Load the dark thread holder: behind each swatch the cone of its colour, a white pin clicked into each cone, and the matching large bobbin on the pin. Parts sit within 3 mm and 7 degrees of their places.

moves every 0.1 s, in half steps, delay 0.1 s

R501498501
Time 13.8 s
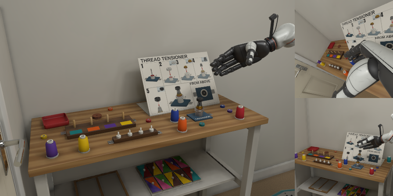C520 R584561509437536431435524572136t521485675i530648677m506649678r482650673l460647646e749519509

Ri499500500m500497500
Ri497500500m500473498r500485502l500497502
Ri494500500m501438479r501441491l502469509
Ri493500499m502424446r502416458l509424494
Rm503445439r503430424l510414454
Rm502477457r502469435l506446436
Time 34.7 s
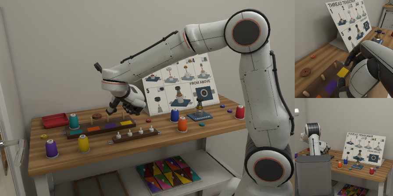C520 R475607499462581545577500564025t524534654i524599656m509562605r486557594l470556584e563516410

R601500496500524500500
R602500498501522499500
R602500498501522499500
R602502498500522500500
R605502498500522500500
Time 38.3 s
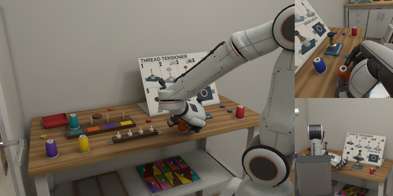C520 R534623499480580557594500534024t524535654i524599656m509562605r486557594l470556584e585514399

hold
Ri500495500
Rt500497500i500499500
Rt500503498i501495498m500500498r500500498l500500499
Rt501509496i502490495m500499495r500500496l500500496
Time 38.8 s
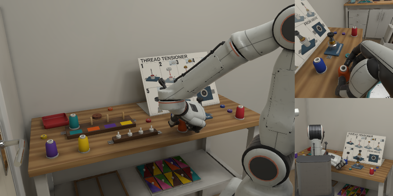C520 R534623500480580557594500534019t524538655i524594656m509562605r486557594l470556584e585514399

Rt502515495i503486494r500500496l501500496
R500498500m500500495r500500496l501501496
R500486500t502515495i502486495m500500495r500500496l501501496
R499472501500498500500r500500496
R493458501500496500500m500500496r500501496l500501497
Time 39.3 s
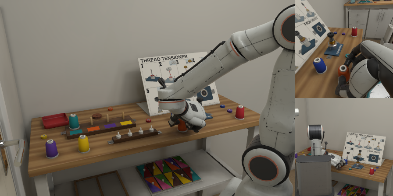C520 R534621500480580557594500534015t524540654i525592656m509561597r486557587l470557578e587514398

R486450502500496500500t501514495m500500496r500501496l500501497
R473446503500494500500t501513495i502487495m500500496r500501496l500501497
R460454504500492500500t501512496i502488496m500501496r500501496l500501497
R446458507500490500500
R433462508500488500500t501511496i502489496m500502498r499502498l500501498
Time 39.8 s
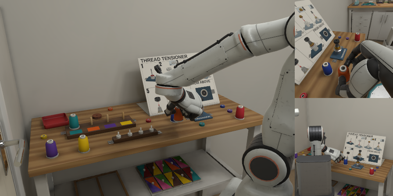C520 R524607500476580555592500540016t524540654i524592656m509562591r486559581l469558573e589515397

R420470509501486501500t501510496i502490496m500502498l500501499
R409476511501484501500r499502499
R405484510500482500500t501509497i501491497
R402490510500480503500
R403494511500478503500
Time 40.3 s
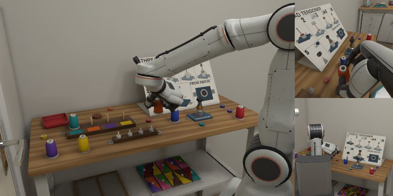C520 R502602502470580552586499551017t524540654i524592656m509564589r486561580l469559572e578514404

R402496512500478503500
R401498511501478501500
R401498511501478501500t501508497i501492496
R401498511500478503500
R403498511500480503500i501492497
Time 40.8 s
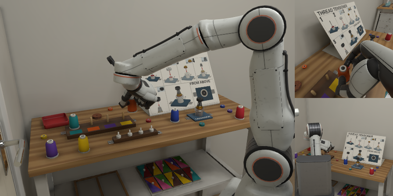C520 R473602505460580545574499567017t524540654i524592656m509564589r485561580l469559572e563516410

R403498511501480504500
R401500511501482504500
R401502511501484501500
R405506510501484501500
R415512509500486503500
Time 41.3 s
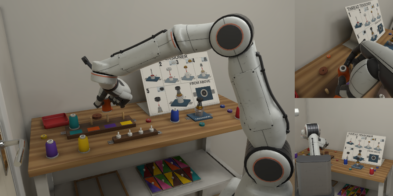C520 R443603507453580537562499579017t524540654i524592656m509564589r485561580l469559572e547522417

R433516508500492503500
R460518504501494504500
R486520502
R500512500
hold
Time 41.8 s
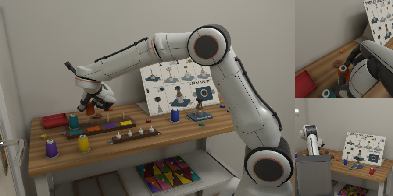C520 R432608508451580535558500581017t524540654i524592656m509564589r485561580l469559572e539526419

R503498500500500500500
hold
R503498500
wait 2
R503496500
R506496500
hold
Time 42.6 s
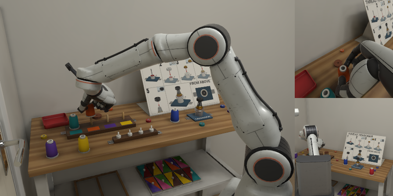C520 R432608508451580535558500581017t524540654i524592656m509564589r485561580l469559572e540526419

hold
hold
R500500497
R500502494
R500504494
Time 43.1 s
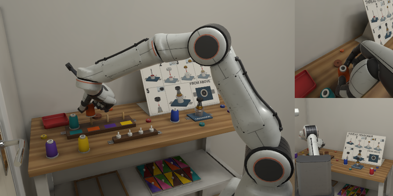C520 R432608507451580535558500581017t524540654i524592656m509564589r485561580l469559572e540526419

R501504499
R503508500
R503514500
R503520500
R503524500
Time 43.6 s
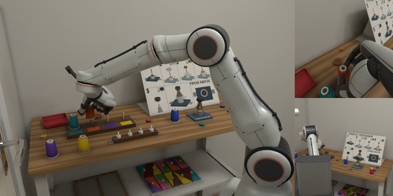C520 R432612507451580535558500581017t524540654i524592656m509564589r485561580l469559572e538527419

R504528499
R504528499
R501520499
R501512499
hold
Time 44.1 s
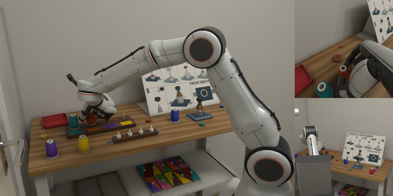C520 R433619507451580535558500581017t524540654i524592656m509564589r485561580l469559572e537528420

R503502500
R503498500
hold
Rt501506498i501494498
Rt500502499i500498499
Rt500499500i500501500
Rt500499500i500501500
Rt500498500i500502500
Rt500498500i500502500
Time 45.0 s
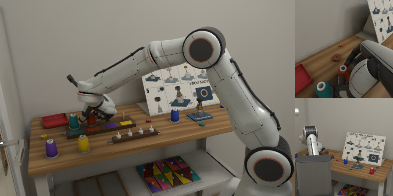C520 R433619507451580535558500581020t524538655i524594657m509564589r485561580l469559572e537528420

Rt500497500i500503499
Rt500498500i500502500
Rt500499500m500498507r500498506l500499502
Rm500499508r500498505l501497508
R503496500t500499500i500501500m500499508r501496506l500498505
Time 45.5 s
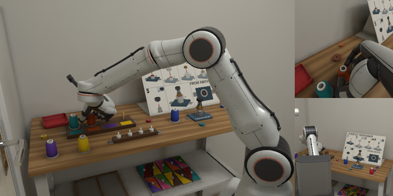C520 R433619507451580535558500581023t524535654i524597657m509562595r486559584l469558575e537528420

R503480500m500500509r501499507l501498508
R501462499m500499508r500499506l501499506
R498456489500496500500r499501505l501498504
R490460474500492500500m500500503r499500503l501500502
R480470453501482499500r500500502
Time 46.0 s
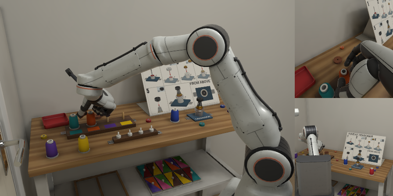C520 R431610503449580533555500584024t524535654i524598657m509562605r486557593l470555584e540526418

R471480434500472497500
R470486430499466499500r500500501
R472490435499464499500
R474494437500462497500
R474496443500462497500
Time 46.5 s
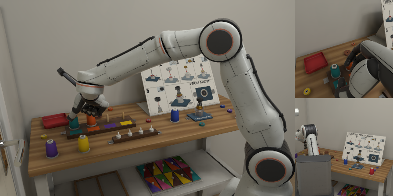C520 R423608485444581518528498596024t524534654i524598657m509562606r486557594l470556584e546522413

R475496444497464497500
R475496444497464497500
R475498444499462499500
R474498443499462499500
R472502438499464499500
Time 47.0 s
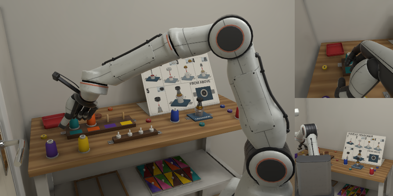C520 R415608469444583498494499600024t524534654i524598657m509562606r486557594l470556584e550520411

R468506431499464499500
R468512434499468499500
R472516441499474499500
R484524463
R495524486499496501500
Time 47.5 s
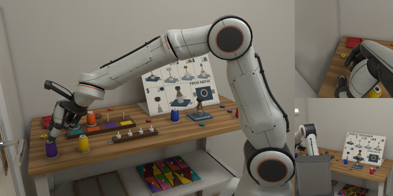C520 R407613452449584484470500595024t524534654i524598657m509562606r486557594l470556584e548521410

R500516497
hold
R504498502
hold
R503500500
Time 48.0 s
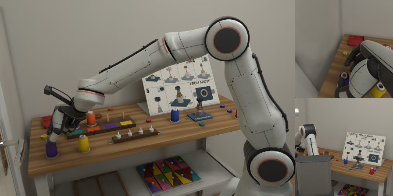C520 R407614451448584483469500595024t524534654i524598657m509562606r486557594l470556584e547521410

R503510500
R506522500
R506534500
R503536500
R503528500
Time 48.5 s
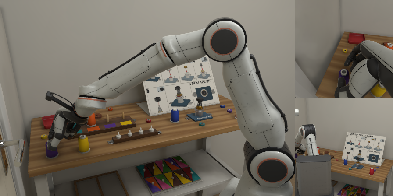C520 R407622451448584483469500595024t524534654i524598657m509562606r486557594l470556584e545522411

R503514500
hold
R503500500
hold
Rt500506500i500495500
hold
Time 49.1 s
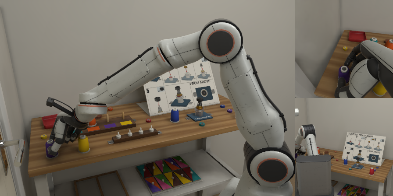C520 R407624451448584483469500595023t524536654i524597657m509562606r486557594l470556584e544523411

Ri500495500
Rt500499499i500499499
Rt500505498i501493497m500500497r500500498l500500498
Rt501512495i502487494m500499495r500500496l500500496
Rt502516494i503484493r500500496l501501496
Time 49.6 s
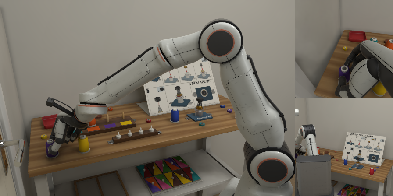C520 R407624451448584483469500595016t523540653i525592655m509562602r486557591l470556581e544523411

Rt502515495i502486494m500500495r500500496l501501496
R503490500t502515495i502485494m500500495r500500496l501501497
R504476502t502514496i502486495r500501496l501501497
R507460504500504500500m500500496r500501496l500501497
R510446507500508500500t501512496i502488495m500500496r500501496l500501497
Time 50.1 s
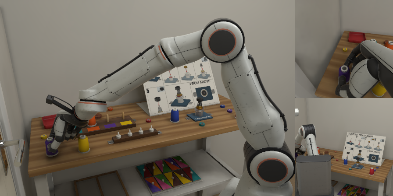C520 R408618452448584485471500596015t524540654i524592656m509562595r486558585l470558576e546522411

R514438515500512500500t501511496i502489495m500500496r500501496l500501497
R522438526500516500500t501510497i502490496m500501496r500501496l500501497
R530448535500518500500r499501497
R537452545500522500500t501509497i501491496m500502498r499502498l500501498
R542460557500526500500i501491497m500502498
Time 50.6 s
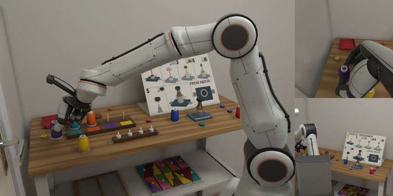C520 R414605460446584492486500599016t524540654i525592656m509563590r486559580l469559573e553519409

R549470567500530500500r500502499
R554478573500534500500i501492497
R556486574499536499500t501508497
R556492577500536497500
R556498577501538499500
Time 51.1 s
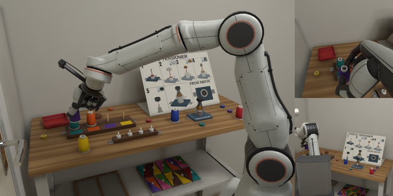C520 R427599481446584509517501599017t524540654i524592656m509564589r486561579l469560572e555518411

R557500578501538499500
R560504581501538499500
R560508584501536499500t501508498
R559512587501534499500
R555518580501528499500
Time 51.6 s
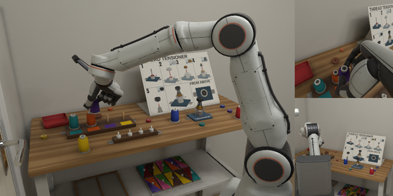C520 R444602506453584527551501586017t524540654i524592656m509564589r486561579l469560572e552520415

R547524565501522499500
R531526542503514500500
R518530522
R507522507
R504510502
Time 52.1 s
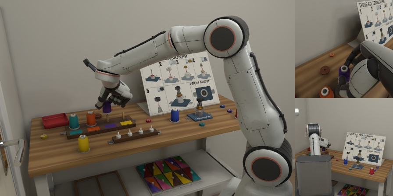C520 R450608514455584531557500582017t524540654i524592656m509564589r486561579l469560572e550522419

hold
hold
hold
R499500501
R499502501
R500504500
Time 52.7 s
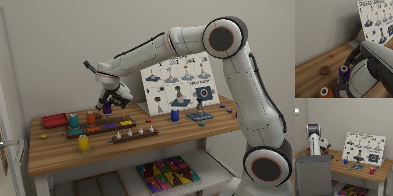C520 R450609515456584532557500582017t524540654i524592656m509564589r486561579l469560572e549522419

R503504500
R503508500
R503512500
R501518499
R501524499
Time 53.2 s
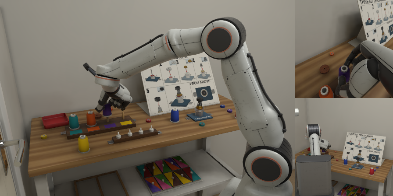C520 R450612515456584532558500582017t524540654i524592656m509564589r486561579l469560572e548523420

R501528499
R504528499
R504522499
R501512499
R501504499
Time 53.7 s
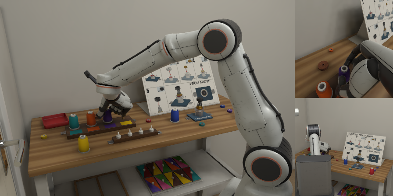C520 R450619514455584532557500582017t524540654i524592656m509564589r486561579l469560572e546524421

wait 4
R503500500
hold
R501500499
hold
hold
Rt500504499i500496499
Rt500500501i500499500
Rt500499500i500501500
Rt500498500i500501500
Rt500498500i500502500
Rt500497500i500503500
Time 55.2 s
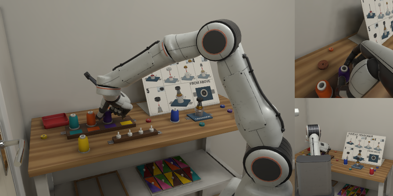C520 R450620514456584531557500582020t524538655i524594657m509564589r486561579l469560572e546524421

hold
R503498500i500502500m500499502r500499501l500499501
Rm500499508r500500505l501498505
Rm500497510r500498505l500498504
R501488499i499502500m500498511r500497509l501498508
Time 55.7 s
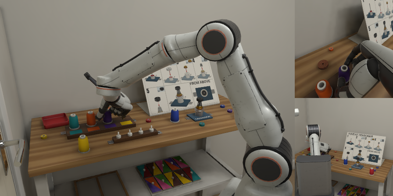C520 R450620514456584531557500582024t524535655i524597657m509563594r486560583l469558575e546524421

R501470499m500500508r500500506l500499505
R500458494m500501506r500500505l500501504
R499454484r500500503l500500502
R493462463499496501500r500498504l501500502
R484472436500490503500r500500502
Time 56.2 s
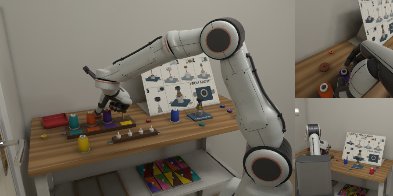C520 R449611512455584531557500582024t524535655i523599657m509562605r486558591l469557582e549522418

R479480413503484506500r500500502l501499502
R476488404503482506500
R475496403503480506500
R475500403503478506500l500499501
R475502400501478507500
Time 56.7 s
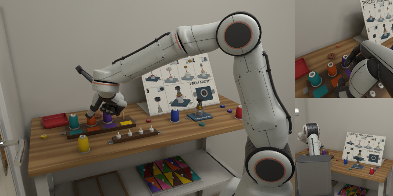C520 R442608487447581526543500590024t524535655i523599657m509562605r486557594l470556584e557518409

R475504400501480507500
R476512410500482506500
R478520421500486503500
R486526447500492503500
R494528476
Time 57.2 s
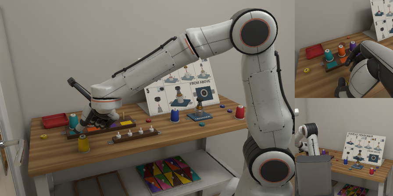C520 R435611462440578519530499596024t524535655i523599657m509562605r486557594l469555585e559517405

R500520494
R503508500
hold
hold
hold
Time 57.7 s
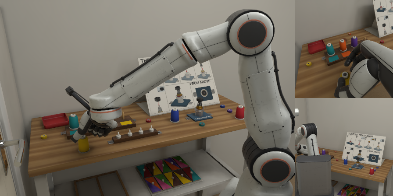C520 R434614460439577518529500596024t524535655i523599657m509562605r486557594l469555585e558517405

hold
hold
R503498503
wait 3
R503510500
R503524500
